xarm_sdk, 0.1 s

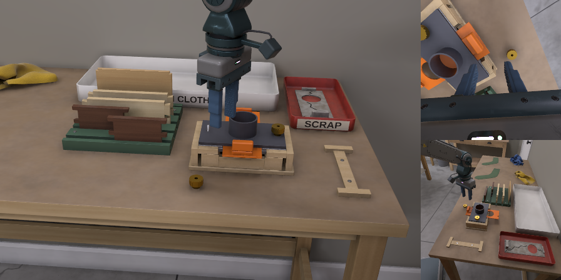R 547 172 135, 1 0 -100, -67 75 -1, 42. Camera -186 422 496, 84 -26 -47, -29 -96 2
arm.set_servo_cartesian([547.2, 172.0, 134.9, -179.4, 0.4, -138.2])
arm.set_gripper_position(326)

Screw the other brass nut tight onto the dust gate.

arm.set_servo_cartesian([533.7, 213.3, 112.1, -179.4, 0.3, -115.8])
